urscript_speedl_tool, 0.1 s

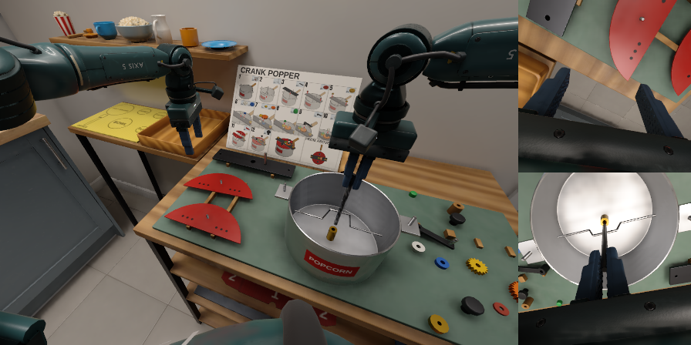R 172 270 293, 0 100 0, -93 0 36, 7. L -184 327 517, 1 100 0, -7 0 -100, 78. Base. Head 9 41. Camera 1312, 0 65 76, 100 0 0

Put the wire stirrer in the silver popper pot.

speedl(in_tool([-0.001, -0.001, 0.052, 0.00, 0.00, 0.00]), a=5) # right
rq_move(255) # right
speedl(in_tool([0.000, 0.000, 0.000, 0.00, 0.00, 0.00]), a=5) # left
rq_move(74) # left
set_base([0.000, 0.000, 0.00])
set_head([0.00, 0.00])
